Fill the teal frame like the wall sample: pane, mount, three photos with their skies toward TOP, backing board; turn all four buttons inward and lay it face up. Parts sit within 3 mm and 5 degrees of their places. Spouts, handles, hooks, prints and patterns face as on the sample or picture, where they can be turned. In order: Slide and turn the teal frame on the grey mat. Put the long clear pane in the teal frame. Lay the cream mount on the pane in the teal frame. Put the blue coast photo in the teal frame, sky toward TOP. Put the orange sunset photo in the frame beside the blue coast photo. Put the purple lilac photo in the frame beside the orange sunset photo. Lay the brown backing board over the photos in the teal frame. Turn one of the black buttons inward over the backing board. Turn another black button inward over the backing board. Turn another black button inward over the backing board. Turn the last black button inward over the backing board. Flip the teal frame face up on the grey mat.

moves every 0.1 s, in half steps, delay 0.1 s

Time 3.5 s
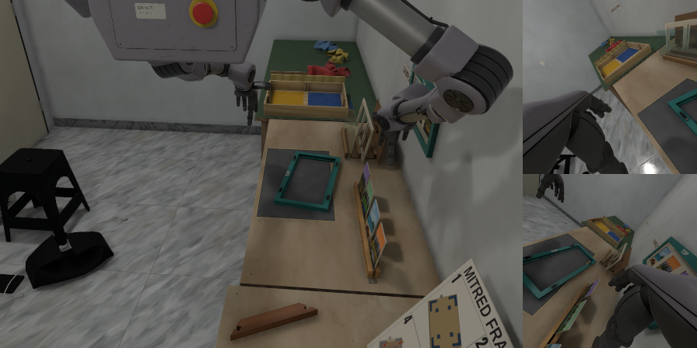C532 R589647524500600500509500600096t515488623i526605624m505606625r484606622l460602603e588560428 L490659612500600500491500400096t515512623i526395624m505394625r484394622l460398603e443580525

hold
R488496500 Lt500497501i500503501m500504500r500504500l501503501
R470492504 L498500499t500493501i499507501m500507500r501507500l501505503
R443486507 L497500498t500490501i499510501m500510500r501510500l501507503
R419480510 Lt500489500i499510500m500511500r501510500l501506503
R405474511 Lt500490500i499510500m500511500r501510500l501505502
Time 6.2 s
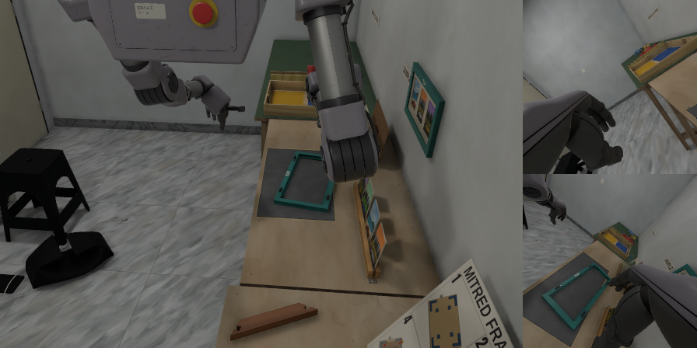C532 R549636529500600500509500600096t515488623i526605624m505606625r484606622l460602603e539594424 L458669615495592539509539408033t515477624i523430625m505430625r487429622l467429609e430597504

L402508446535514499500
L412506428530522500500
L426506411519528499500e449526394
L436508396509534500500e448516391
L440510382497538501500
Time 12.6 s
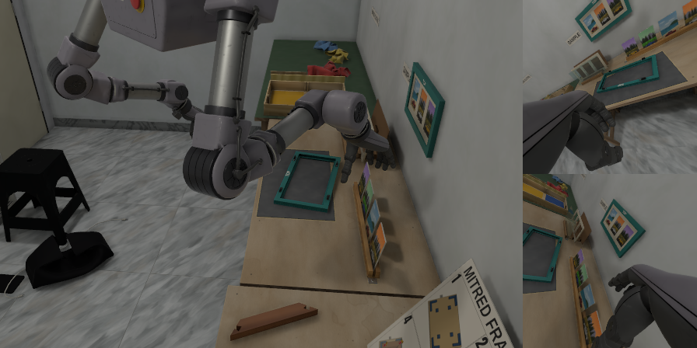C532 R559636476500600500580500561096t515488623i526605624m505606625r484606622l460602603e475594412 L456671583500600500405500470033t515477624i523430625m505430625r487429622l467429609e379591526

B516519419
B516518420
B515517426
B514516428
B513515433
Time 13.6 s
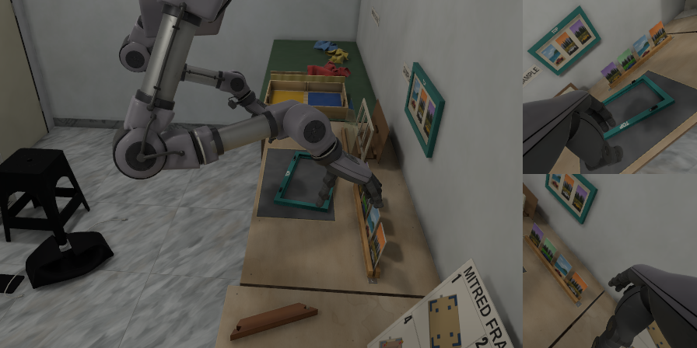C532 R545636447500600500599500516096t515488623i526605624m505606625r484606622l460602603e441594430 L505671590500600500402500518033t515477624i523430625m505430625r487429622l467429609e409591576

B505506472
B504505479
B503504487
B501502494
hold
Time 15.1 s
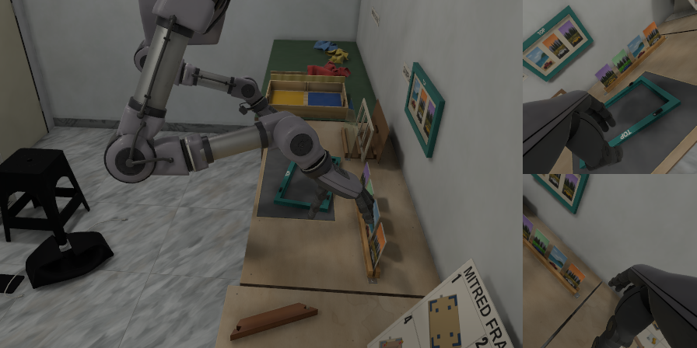C532 R541642444500600500600500509096t515488623i526605624m505606625r484606622l460602603e437600434 L511676589500600500403500525033t515477624i523430625m505430625r487429622l467429609e415597582

hold
hold
hold
L509516498
L520536496
L532556492500502500500
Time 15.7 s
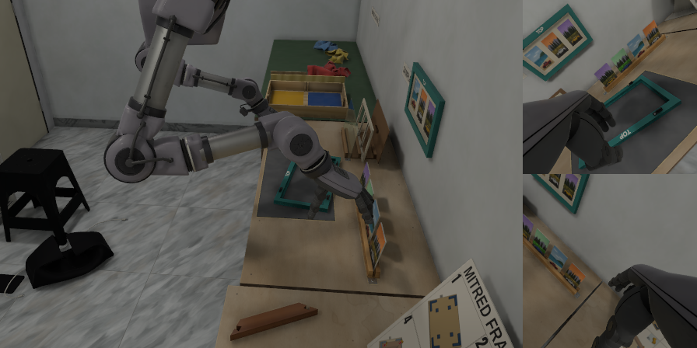C532 R541642444500600500600500509096t515488623i526605624m505606625r484606622l460602603e437600434 L513680589500600500403500525033t515477624i523430625m505430625r487429622l467429609e418599580

L538568492
L539574491500502500500
L538570492
L526562494501502502500
L515548496t500499500i500501500m500502500r500502500l500502500
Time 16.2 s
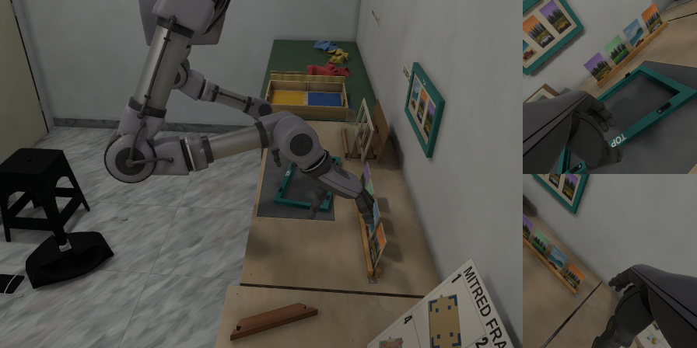C532 R541642444500600500600500509096t515488623i526605624m505606625r484606622l460602603e437600434 L522698587500600500404500527033t515477624i523430625m505430625r487429622l467429609e434607576

L504536499t500495500i500505500m500505500r500505500l501505500
L500530500m500505500r500505500
L500518500t500496500i500505500m500505500r500505500l501505500
Lt500496500i500505500m500505500r500505500l501505500
L500500500t500496500i500505500m500505500r500505500l501505500
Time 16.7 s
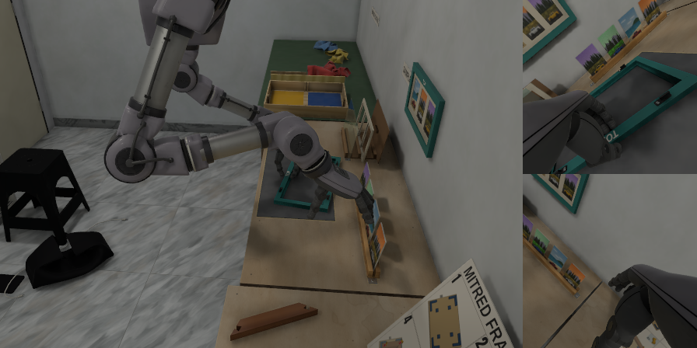C532 R541642444500600500600500509096t515488623i526605624m505606625r484606622l460602603e437600434 L523705586500600500404500527021t515472624i522436625m505436626r488436622l468435609e439608576

Lt500496500i500505500m500501500r500505500l501505500
Lt500496500i500505500r500505500l501505500
Lt500499500i500501500m500502499r500501500l501505500
Lt501489496i500506497m500505498r500503499
Lt502477491i499512495m500507497r500505498
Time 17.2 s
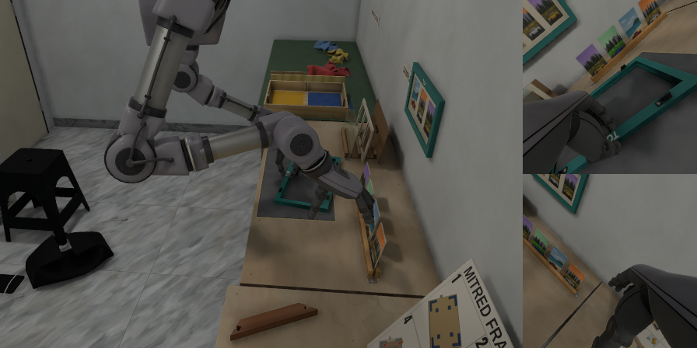C532 R542642444500600500600500509096t515488623i526605624m505606625r484606622l460602603e437600434 L523705586500600500404500527014t515468624i522440626m505439625r488439622l470443609e439608576

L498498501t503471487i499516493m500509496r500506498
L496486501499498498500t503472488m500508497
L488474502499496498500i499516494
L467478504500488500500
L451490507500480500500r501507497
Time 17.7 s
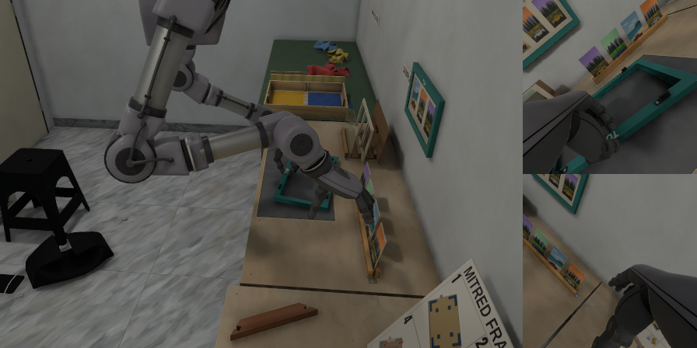C532 R542642444500600500600500509096t515488623i526605624m505606625r484606622l460602603e437600434 L520701587500600500403500523011t514466623i522440625m505439625r488440622l470443609e434606575

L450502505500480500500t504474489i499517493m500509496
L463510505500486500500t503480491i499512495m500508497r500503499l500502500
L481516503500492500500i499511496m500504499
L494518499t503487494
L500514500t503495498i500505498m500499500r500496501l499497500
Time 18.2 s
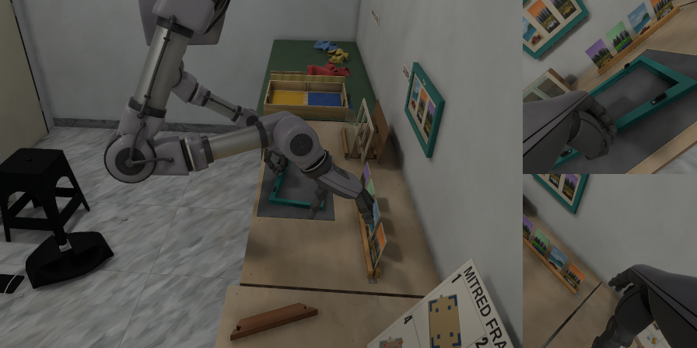C532 R541642444500600500600500509096t515488623i526605624m505606625r484606622l460602603e437600434 L512704588500600500401500512000t514452619i521447624m505446623r489445620l470445609e428604574

Lt501511503i501493501m500490502r499490501l498491500
Lt501521505i501484502m500489502r499486501l497487500
Lt500521504i502483502m500487502l498491500
Li502483503m500483504r499491501l498493500
Li502483503m500483504r499492502
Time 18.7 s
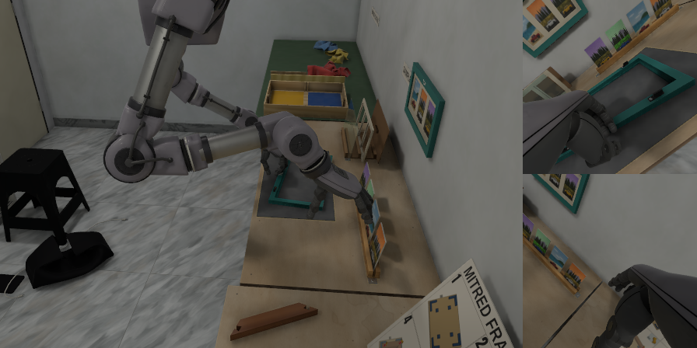C532 R541642444500600500600500509096t515488623i526605624m505606625r484606622l460602603e437600434 L510704588500600500401500512019t515474624i522441623m505440622r488434620l468432609e428604574

L513504497i502482503m500482504r499492502
Li502481503m500482505
L516502497i502481503m500482505r499494501
L509490498i502479502m500481505r499493501l500499500
L504476499i502479502m500481505
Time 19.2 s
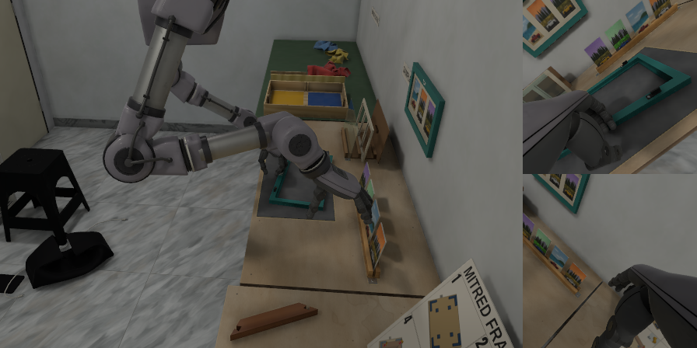C532 R541642444500600500600500509096t515488623i526605624m505606625r484606622l460602603e437600434 L509703588500600500401500512033t515476624i523428625m505428625r487427622l467430609e426604574

L502460512m500488502r500501500
L506450526500502500500i500501500m500503500r500504500
L534462544500508500500i499511500m500511498
L569478557499514498500i499512499m500512498
L588488565499516496500i499508499r500501500
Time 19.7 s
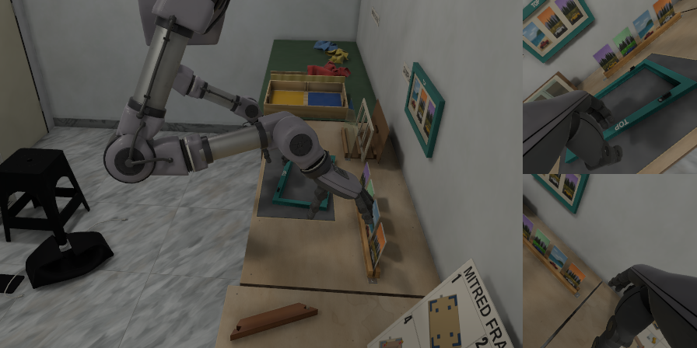C532 R541642443500600500600500509096t515488623i526605624m505606625r484606622l460602603e437600434 L517694596501600500402501517035t515476624i523426626m505427626r487429622l467429609e427603584

L588492565499516496500
L584494563499516498500
L586494563500516497500
L582494562500514497500
L574494555500514497500
